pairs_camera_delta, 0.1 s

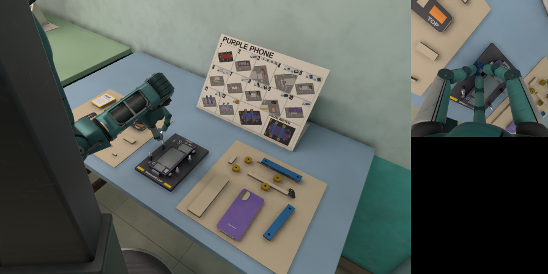R -152 -20 951, 15 52 84, 93 22 -30, 16, tips 0 -16 153, 15 8 153, -14 8 153. Base. Camera 719, 6 -73 -68

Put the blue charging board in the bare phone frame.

position x=-11 y=+22 z=-22 rotation rx=-3.6 ry=+6.0 rz=+16.0 grip=-14 thumb thumb_x=+0 thumb_y=+4 thumb_z=-2 index index_x=-4 index_y=-3 index_z=-2 middle middle_x=+4 middle_y=-3 middle_z=-2 | base forward=+0 left=+0 turn_left=+0.0
